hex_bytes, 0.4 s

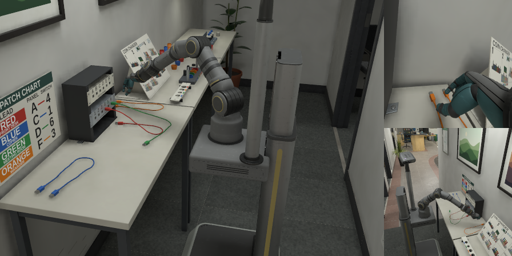R -323 700 1831, -44 90 -9, -51 -16 85, 15, tips 12 20 104, 13 58 105, 5 37 62. Base. Camera 797, 1 44 90, 100 -2 0

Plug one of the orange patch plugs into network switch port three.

7648D491E6B997BC72D0D800800800800800800800800800800800800
